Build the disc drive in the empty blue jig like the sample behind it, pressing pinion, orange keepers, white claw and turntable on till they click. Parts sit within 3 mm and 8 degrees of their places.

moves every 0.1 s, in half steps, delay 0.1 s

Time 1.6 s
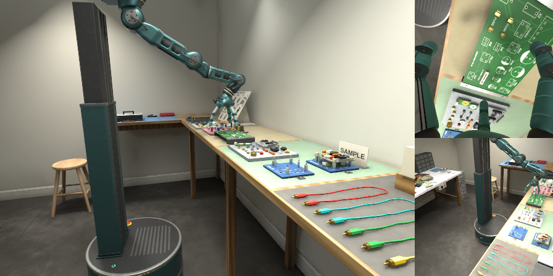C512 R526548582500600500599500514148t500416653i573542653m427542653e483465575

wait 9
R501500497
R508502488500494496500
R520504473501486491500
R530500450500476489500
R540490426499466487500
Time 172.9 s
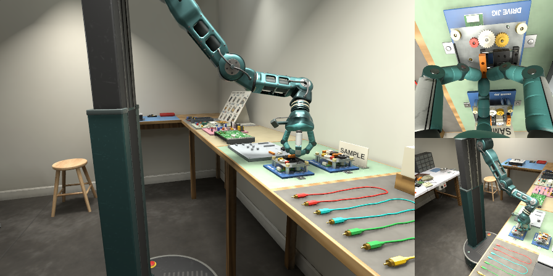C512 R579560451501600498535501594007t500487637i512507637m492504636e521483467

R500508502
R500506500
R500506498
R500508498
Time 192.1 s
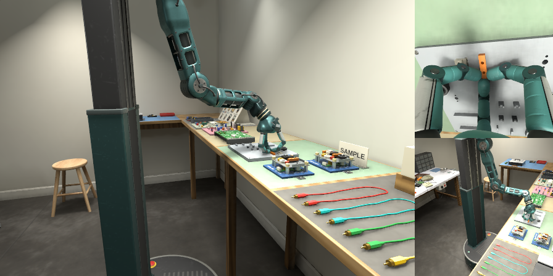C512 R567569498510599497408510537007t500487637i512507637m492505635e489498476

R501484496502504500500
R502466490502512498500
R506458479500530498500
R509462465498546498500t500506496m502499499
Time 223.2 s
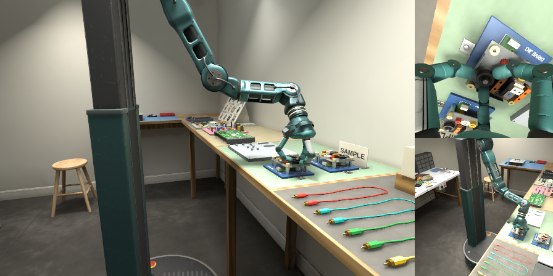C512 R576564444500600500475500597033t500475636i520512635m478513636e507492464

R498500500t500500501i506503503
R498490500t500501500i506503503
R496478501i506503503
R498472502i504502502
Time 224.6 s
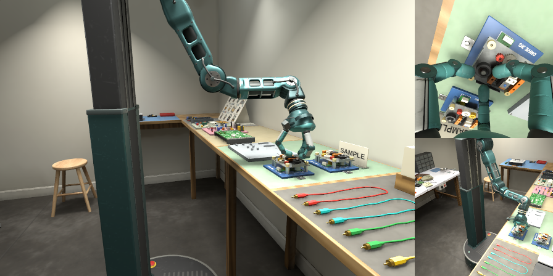C512 R575558444500600500475500597029t500477636i520511637m480512637e506492464

Rt500503500i495497500m504497500
Rt500503500i495497500m504497500
Rt500504500i495497500m504497500
Rt500504500i495497500m504497500
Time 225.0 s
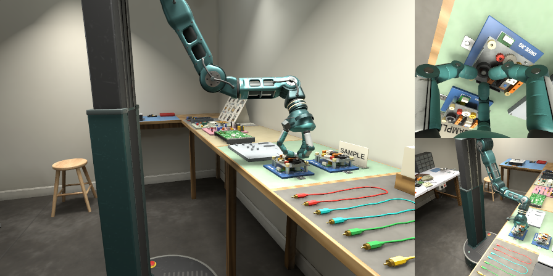C512 R576558444500600500475500597019t500480636i514508637m485509637e506492464

Rt500504500i495497500m504497500
Rt500504500i495497500m505497500
Rt500505500i495497500m505497500
Rt500505500i495497500m505497500
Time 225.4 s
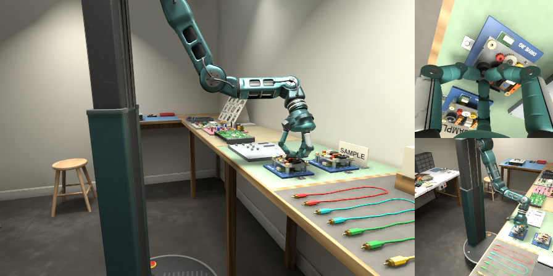C512 R576558444500600500475500597007t500485637i508505637m490506637e506492464

Rt500505500i497498499m505497500
Rt500505500
R500508498t500505500m504498498
R500516498t500502499i496498497m504498497
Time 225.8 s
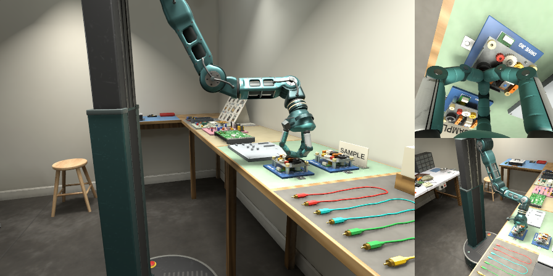C512 R576558444500600500475500597000t500491637i506504638m493504639e506492464

R502518498t500502498i494497496m506497496
R500516500
R498520500
R498526500
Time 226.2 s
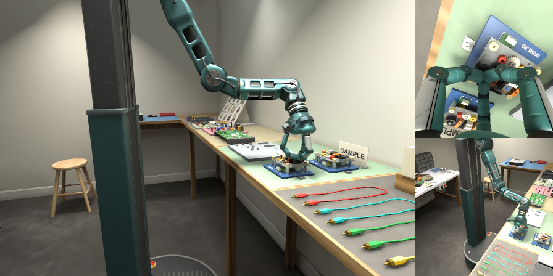C512 R576560444500600500475500597000t500492637i506504637m494504638e507492464

R498530500t500502499
R498534500i495497498
Rm505497498
R498532500501500504500
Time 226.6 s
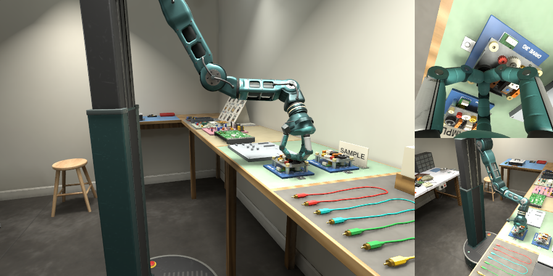C512 R576561444501600500475501597000t500492635i506504636m493504636e507492464

Ri495497499
R498532500
hold
Rm504497499
R498528500t500500501i496498500
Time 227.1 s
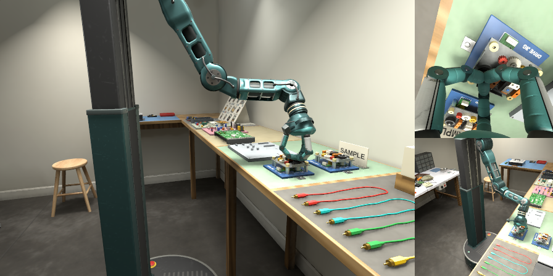C512 R576561444501600500475500597000t500493635i507504635m493504636e507491464

R498512500t500491507i506503507m494504507
R498490500t500470516i527516516m473516516
R497464504t500456517i543525516m457525516
R494444511t500459510i545526512m456525512
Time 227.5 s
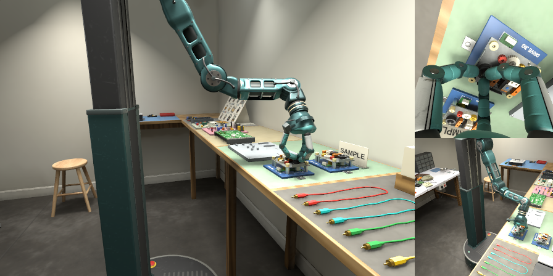C512 R576559444500600500475500597028t500474647i517510644m481511646e507492464

R490430519i528516503m476514502
R487428524i510506500m491505500
R489430526i501500500
R491436525i498499500m501500500
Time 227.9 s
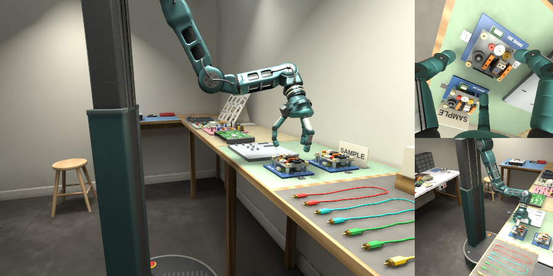C512 R574545448500600500475500597102t500442653i553530652m449529652e504493465

R494446521
R495456517
R496474511
R497490504
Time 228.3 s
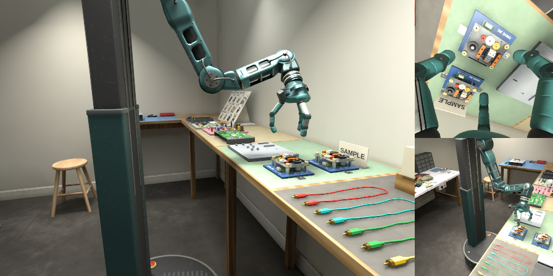C512 R573535452500600500475500597100t500441653i551529652m450529652e504493467

hold
hold
hold
hold
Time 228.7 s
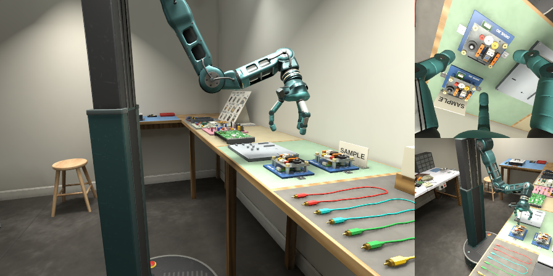C512 R573534452500600500475500597100t500441653i551529652m450529652e504493467

hold
hold
hold
hold
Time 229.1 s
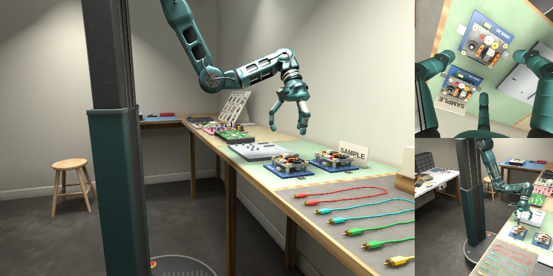C512 R573534452500600500475500597100t500441653i551529652m450529652e504493467

hold
hold
hold
hold
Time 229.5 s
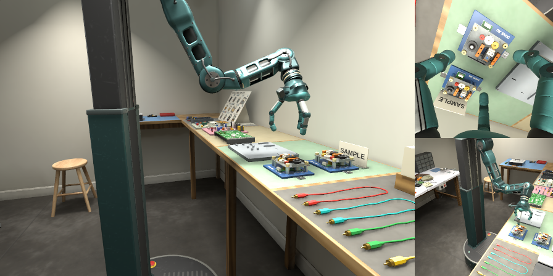C512 R573534452500600500475500597100t500441653i551529652m450529652e504493467

done
